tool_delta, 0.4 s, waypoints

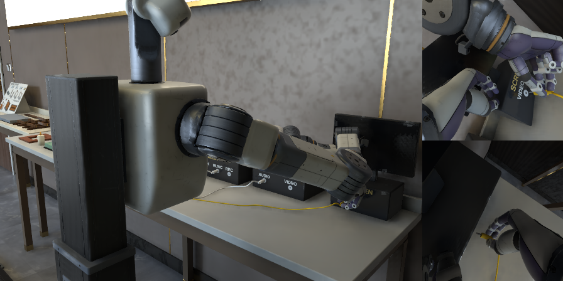R 442 477 1171, -29 87 41, 53 50 -68, 4, tips 14 38 124, 24 57 126, 7 58 125, -10 43 56, -22 42 50. L 454 408 1258, 46 87 19, -88 43 17, 9, tips 14 -36 124, 24 -60 126, 6 -60 125, -10 -40 66, -22 -39 60. Base. Camera 1326, 0 22 97, 100 0 0

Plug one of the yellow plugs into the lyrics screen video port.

R504502502500500500496t503516494i498491497m499494498r500500500l501499500 L501503509499500500506t503507502i500500499m501500500r500500500l500500500 B500500500
